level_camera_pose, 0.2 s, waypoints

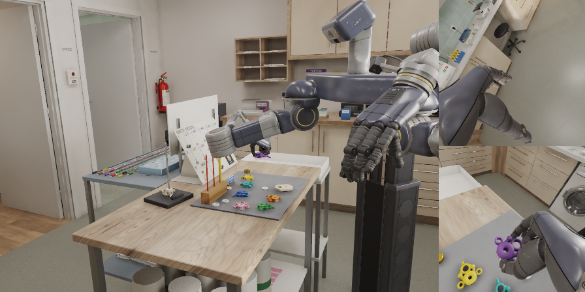R 177 410 1573, -2 91 42, 100 0 4, 25, tips 15 18 124, 15 73 125, 6 44 64, -9 41 57, -21 39 52. L 258 180 577, 0 100 0, 92 0 40, 96, tips 15 12 123, 21 -106 124, 4 -106 125, -13 -107 122, -28 -104 102. Base. Camera 565, -1 23 97, 100 4 0
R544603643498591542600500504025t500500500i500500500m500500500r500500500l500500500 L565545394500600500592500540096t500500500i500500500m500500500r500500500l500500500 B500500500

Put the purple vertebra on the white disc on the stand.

R534593641486590540595500532011t500512498i501489498m500501498r499500499l500501499
